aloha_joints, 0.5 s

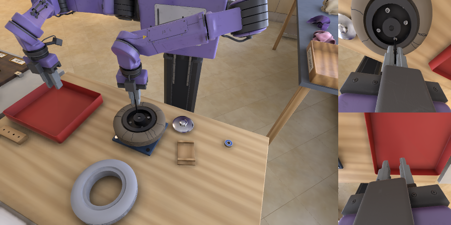R joints 115 86 69 112 -49 -115 63, 431 -420 171, 0 0 -100, 0 -100 0, 25. L joints 112 -1 70 87 -41 -86 113, 422 -100 151, 0 0 -100, 14 -99 0, 8. Torso joints 712. Base. Camera 898 123 637, -67 -13 -73, -22 98 2
[1.956, -0.012, 1.229, 1.525, -0.711, -1.505, 1.980, 0.09, 2.011, 1.508, 1.208, 1.947, -0.855, -2.002, 1.095, 0.26, 0.712, 0.000, 0.000, 0.000]

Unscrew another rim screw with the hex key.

[1.708, 0.054, 1.466, 1.520, -0.866, -1.789, 0.762, 0.00, 2.011, 1.508, 1.208, 1.947, -0.856, -2.001, 1.095, 0.26, 0.713, 0.000, 0.000, 0.000]
